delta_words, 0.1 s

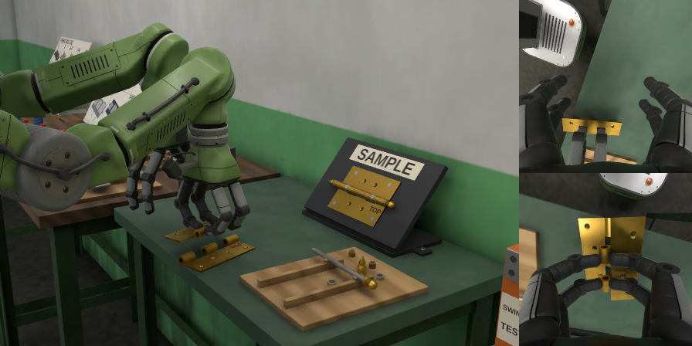R -78 376 947, 0 100 -1, -75 1 66, 7, tips 18 -12 130, 18 11 130, -18 12 130, -18 -12 130. L -165 345 1046, 0 100 -1, 59 1 81, 104, tips 18 60 147, 18 -60 147, -18 -60 147, -18 60 147. Base. Camera 415, 0 28 96, 100 0 0

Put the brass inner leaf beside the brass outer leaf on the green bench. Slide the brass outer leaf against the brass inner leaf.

R left 6 down 10 away 6 cw 1 close 7t500510494i500482487m500483489r500516492 L left 6 away 4 cw 5 open 1t500500500i500500500m500500500r500500500 B500500500
